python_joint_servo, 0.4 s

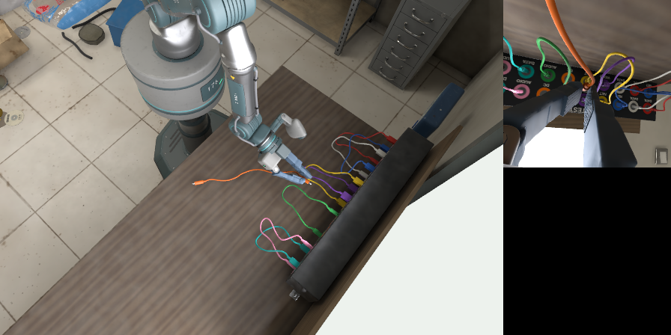R joints 26 48 126 -24 -57 10, 622 -193 86, 89 -6 -45, 12 99 11, 10. Torso joints 258. Base. Camera 658 -609 1067, -18 34 -92, 87 50 1
arm.servo_j([0.449, 0.833, 2.195, -0.410, -1.001, 0.178])
arm.gripper.move(0.010)
torso.move(0.258)
base.move(0.000, 0.000, 0.000)

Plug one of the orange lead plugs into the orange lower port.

arm.servo_j([0.418, 0.926, 1.969, -0.409, -0.877, 0.235])
arm.gripper.move(0.007)
